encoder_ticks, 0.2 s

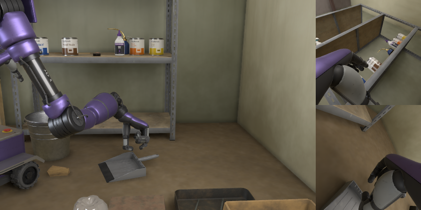R joints 36 24 -14 90 -8 -78 41, 779 -573 78, -20 -19 -96, 85 -52 -7, 21, tips 29 49 195, 29 116 198, 11 76 130, -17 70 116, -37 68 104. L joints 1 0 -43 143 -69 -35 23, 635 93 561, 86 13 -50, -51 27 -82, 168, tips 26 19 216, 37 -183 218, 7 -183 219, -22 -184 213, -49 -181 180. Torso joints 20. Camera -683 -1417 774, 87 42 -24, 44 -90 1
2455,2316,1892,3077,1953,1155,2517,21,29,49,195,29,116,198,11,76,130,-17,70,116,-37,68,104,2065,2051,1561,3671,1265,1649,2308,168,26,19,216,37,-183,218,7,-183,219,-22,-184,213,-49,-181,180,20

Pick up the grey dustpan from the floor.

2418,2360,1908,3107,2036,1236,2454,21,30,49,195,30,116,198,11,76,130,-17,70,116,-37,68,104,2064,2050,1561,3671,1263,1649,2308,168,26,18,216,37,-182,218,7,-183,219,-22,-184,213,-49,-181,180,20
